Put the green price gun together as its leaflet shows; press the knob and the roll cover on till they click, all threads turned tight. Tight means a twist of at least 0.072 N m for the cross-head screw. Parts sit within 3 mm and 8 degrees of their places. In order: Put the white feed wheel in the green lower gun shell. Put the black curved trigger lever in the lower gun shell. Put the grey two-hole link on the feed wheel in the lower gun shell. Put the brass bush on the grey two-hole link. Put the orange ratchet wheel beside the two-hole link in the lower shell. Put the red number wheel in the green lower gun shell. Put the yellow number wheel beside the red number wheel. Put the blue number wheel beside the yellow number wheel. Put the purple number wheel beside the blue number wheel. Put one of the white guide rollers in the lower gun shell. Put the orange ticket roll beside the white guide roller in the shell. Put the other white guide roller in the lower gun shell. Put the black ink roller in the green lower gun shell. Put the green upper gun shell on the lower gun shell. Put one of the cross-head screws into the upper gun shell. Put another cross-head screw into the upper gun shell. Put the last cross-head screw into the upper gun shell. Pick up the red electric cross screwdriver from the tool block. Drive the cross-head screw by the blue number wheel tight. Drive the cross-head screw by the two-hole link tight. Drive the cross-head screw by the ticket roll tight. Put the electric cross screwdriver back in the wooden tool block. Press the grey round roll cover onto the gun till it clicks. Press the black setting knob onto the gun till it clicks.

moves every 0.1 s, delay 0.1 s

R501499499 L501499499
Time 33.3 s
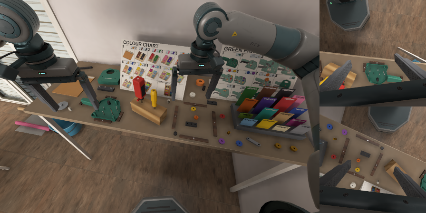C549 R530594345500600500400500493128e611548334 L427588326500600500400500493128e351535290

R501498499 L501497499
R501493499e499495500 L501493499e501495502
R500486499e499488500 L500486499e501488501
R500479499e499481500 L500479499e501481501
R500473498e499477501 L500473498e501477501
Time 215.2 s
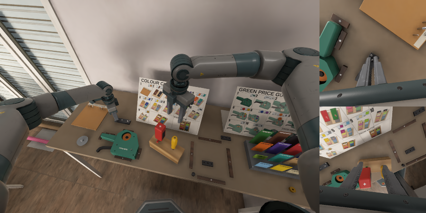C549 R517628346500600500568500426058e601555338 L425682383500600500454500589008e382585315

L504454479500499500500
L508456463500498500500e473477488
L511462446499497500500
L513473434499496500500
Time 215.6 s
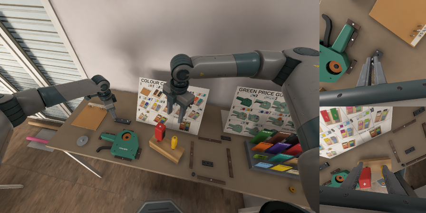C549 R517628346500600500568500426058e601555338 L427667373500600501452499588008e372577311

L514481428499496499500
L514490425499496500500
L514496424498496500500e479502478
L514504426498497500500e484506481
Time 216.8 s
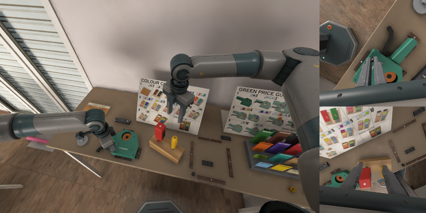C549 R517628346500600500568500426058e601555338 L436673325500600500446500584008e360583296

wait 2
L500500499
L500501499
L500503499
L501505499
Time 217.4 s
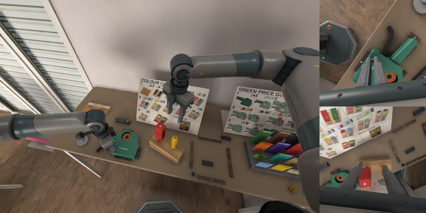C549 R517628346500600500568500426058e601555338 L436674326500600500446500584008e360584296

L501506499
L501506499
L500505499
L500503499
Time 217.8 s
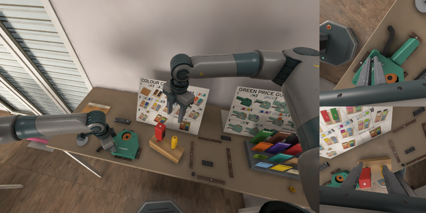C549 R517628346500600500568500426058e601555338 L436676325500600500446500584008e360585296

L500502499
L501502499
L501504499
L501505499
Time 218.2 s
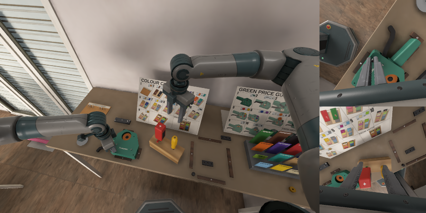C549 R517628346500600500568500426058e601555338 L436677325500600500446500584008e361586295

L500505499
L500503499
hold
hold
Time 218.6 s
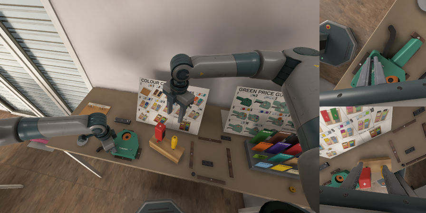C549 R517628346500600500568500426058e601555338 L436679326500600500446500584008e361586295

hold
hold
L501499498500500500510
L501499498500500500505
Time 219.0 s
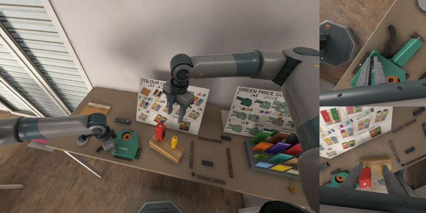C549 R517628346500600500568500426058e601555338 L436679325500600500446500584018e361586295

hold
hold
L500495500
L500484501
L500472506
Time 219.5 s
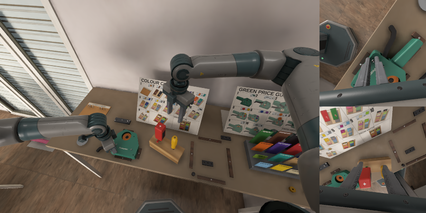C549 R517628346500600500568500426058e601555338 L436678325500600500446500584013e360586295

L501464521
L501464540500500500508
L501470559e515479526
R501500500 L501480572e523484531
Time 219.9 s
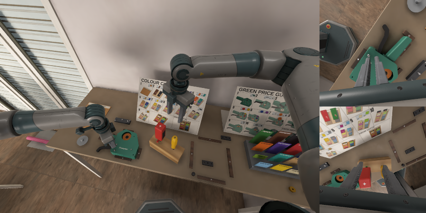C549 R517628346500600500568500426058e601555339 L436667334500600500446500584021e362579300

L501491579e529490533
L500501581
L500513578
L499523571
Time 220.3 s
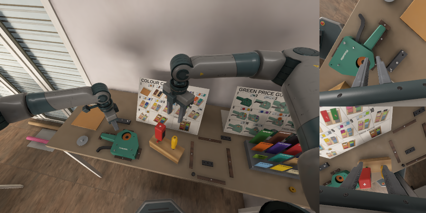C549 R517628346500600500568500426058e601555338 L436665361500600499446501584021e372577311

L499532558
L500535542
L500532524
L500524511
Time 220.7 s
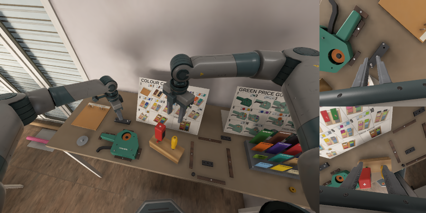C549 R517628346500600500568500426058e601555338 L435675380500600498446502584021e384583317

L499514502
hold
hold
hold
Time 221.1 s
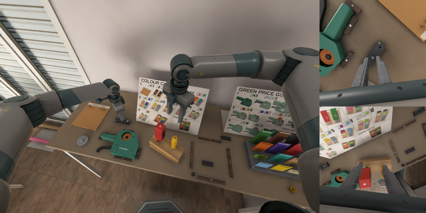C549 R517628346500600500568500426058e601555338 L435680382500600500446500584021e386585317

hold
L499505498
L498509498e504503501
L498512497
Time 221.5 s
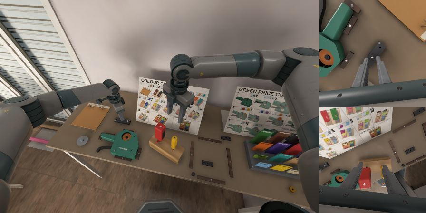C549 R517628346500600500568500426058e601555338 L435682381500600500446500584021e386586317

L499510498
L500507499
L500504499
hold
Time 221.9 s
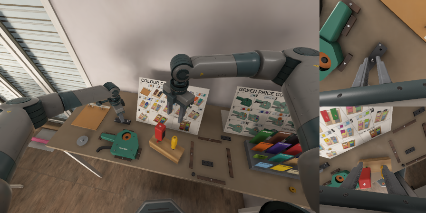C549 R517628346500600500568500426058e601555338 L435685381500600500446500584021e386587317

hold
L500499499500500500479
hold
hold
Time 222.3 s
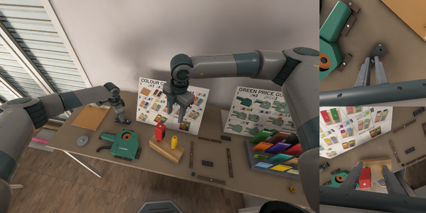C549 R517628346500600500568500426058e601555338 L434685381500600500446500584008e386587317

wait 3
L501484499
L502470497
L506456488
L511453474
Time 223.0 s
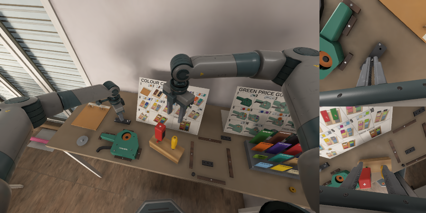C549 R517628346500600500568500426058e601555338 L435679381500600500446500584008e384584317

L519455457e479479493
L526462442e481483492
L532470432e485491492
L534478426e489497493
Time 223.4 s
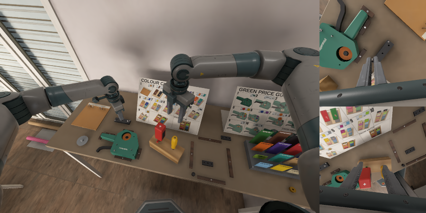C549 R517628346500600500568500426058e601555338 L442665367500600501446499584008e376578314

L534486424e495503495
L534494423e499508497
L533504424
L532513426
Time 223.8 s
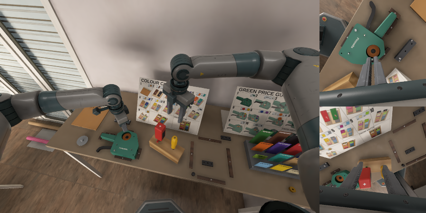C549 R517628346500600500568500426058e601555338 L453661342500600501446499584008e375580312

L527522437
L520528451
L512527469
L506523483
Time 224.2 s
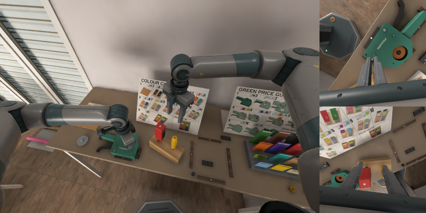C549 R517628346500600500568500426058e601555338 L461668323500600500446500584008e379589312

L502514492
L501507497
hold
hold
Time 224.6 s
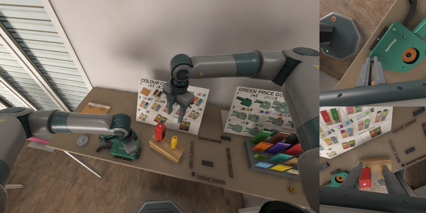C549 R517628346500600500568500426058e601555338 L463673320500600500446500584008e380592311

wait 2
L500500499
L500501499
L500503499
L500505499
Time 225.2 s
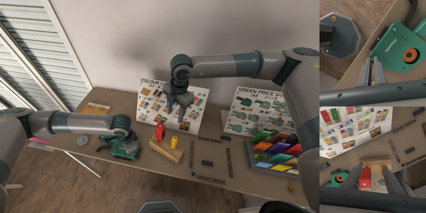C549 R517628346500600500568500426058e601555338 L463674320500600500446500584008e380592310

L500506499
L500506499
L500505499
L501503499
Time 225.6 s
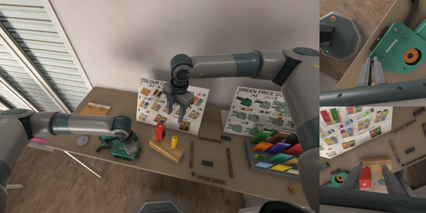C549 R517628346500600500568500426058e601555338 L462676320500600500446500584008e380593310

L501503499
L501503499
L500504498
L500505498
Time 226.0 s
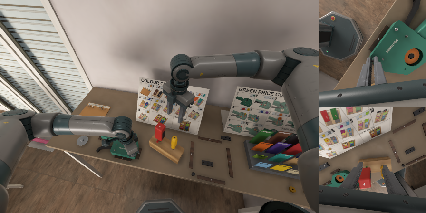C549 R517628346500600500568500426058e601555338 L463677320500600500446500584008e380594310

L500499499
hold
hold
hold
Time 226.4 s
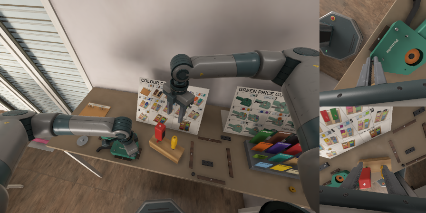C549 R517628346500600500568500426058e601555338 L463677320500600500446500584008e380594310

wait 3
L500500498
L500501498
L500503499
L501503499
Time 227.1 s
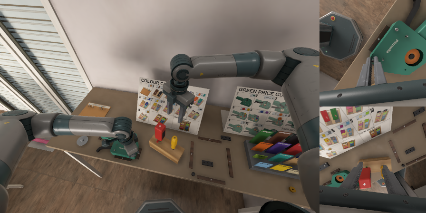C549 R517628346500600500568500426058e601555338 L462678320500600500446500584008e380594310

L501503499
L501503499
L500503499
L500503499
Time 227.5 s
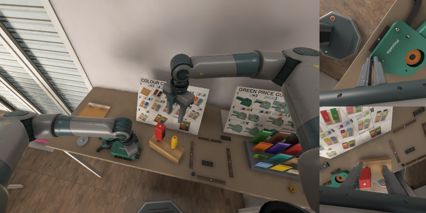C549 R517628346500600500568500426058e601555338 L463679320500600500446500584008e380595309

L501503499
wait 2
L501502499
L500502498
L500502499
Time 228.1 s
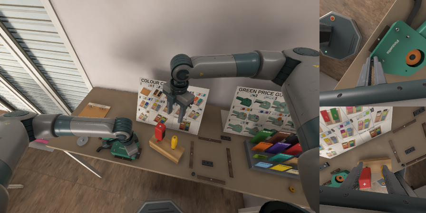C549 R517628346500600500568500426058e601555338 L463679320500600500446500584008e380595310

hold
L501502500
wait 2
L502502499
hold
L502502498
hold
L501502498
L501502497
hold
L500502497
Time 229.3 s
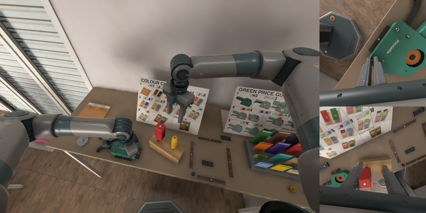C549 R517628346500600500568500426058e601555338 L463679320500600500446500584008e380595309

L499502498
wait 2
L499502499500500500500
L498502500
hold
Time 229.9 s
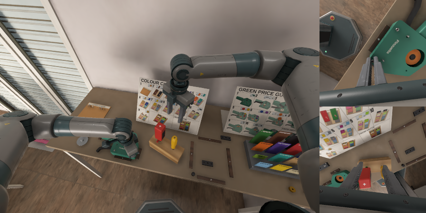C549 R517628346500600500568500426058e601555338 L462679320500600500446500584008e380595309

L499502501
L500503501
hold
L500502502
L501502502
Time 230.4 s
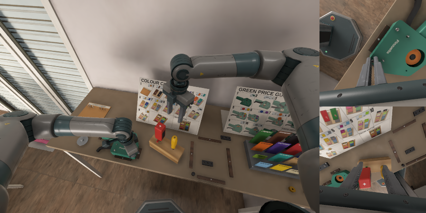C549 R517628346500600500568500426058e601555339 L463679320500600500447500585008e380595310

L502502501
L502502500
L502502498
L501502497
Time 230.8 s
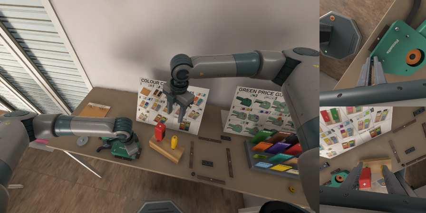C549 R517628346500600500568500426058e601555339 L463679321500600500446500584008e381595310

L502502496
L502502495
L501502494
L501502493
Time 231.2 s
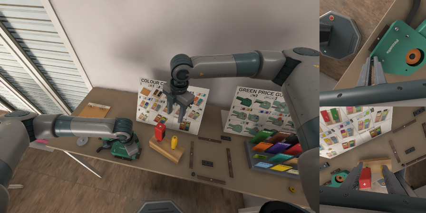C549 R517628346500600500568500426058e601555338 L463679320500600501446499584008e381596309

L500502492
L500502491
L499503491
L499503491
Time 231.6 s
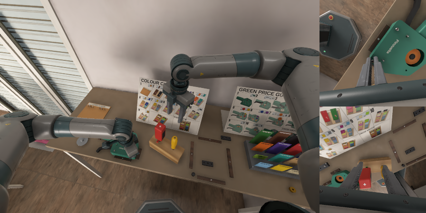C549 R517628346500600500568500426058e601555338 L463679319500600502446498584008e380596309

L499503492
L499503494
L499503496
L499503498
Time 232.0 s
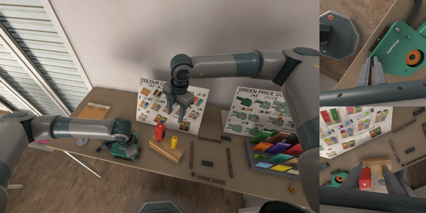C549 R517628346500600500568500426058e601555338 L462679319500600502446499584008e379596308

L499503499
L499503500
L499503501
hold
